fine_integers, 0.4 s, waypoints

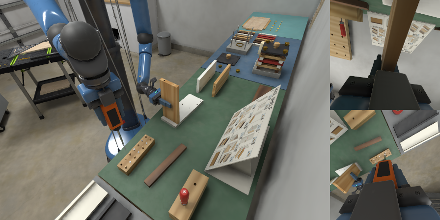R 688 -43 1199, -1 0 -100, 27 -96 0, 46. L 450 232 944, 89 46 0, -46 89 0, 22. Base. Camera 1080 3 1557, -68 21 -70, 35 93 -7
68812,-4257,119929,31099,4275,-171,4610,44973,23217,94437,-3757,15403,3759,2221,0,0,0

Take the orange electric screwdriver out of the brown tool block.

71799,-3232,127930,31087,4406,158,3674,44966,23307,93150,-3752,15410,3764,49,1,-11,0
